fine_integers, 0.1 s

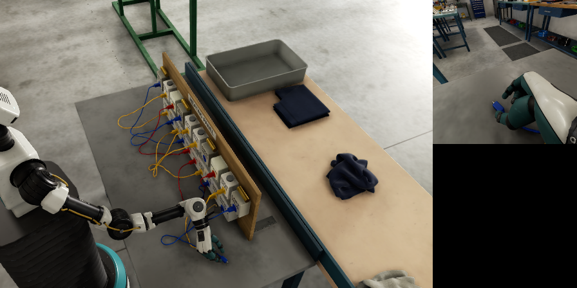R 462 -648 36, 35 -54 -76, -84 -54 0, 15, tips 15 26 124, 15 68 125, 6 43 74, -10 40 66, -22 39 60. Base. Camera -116 -1177 1506, 48 49 -72, 74 -67 4
46220,-64766,3562,23521,-12815,8591,1485,1492,2579,12428,1546,6827,12504,628,4303,7431,-988,3996,6588,-2166,3884,5976,0,0,0

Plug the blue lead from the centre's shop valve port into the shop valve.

46647,-65316,1973,23517,-12819,8597,1479,1507,2586,12430,1534,6788,12500,619,4316,7456,-993,3989,6589,-2144,3883,5976,7,1,1
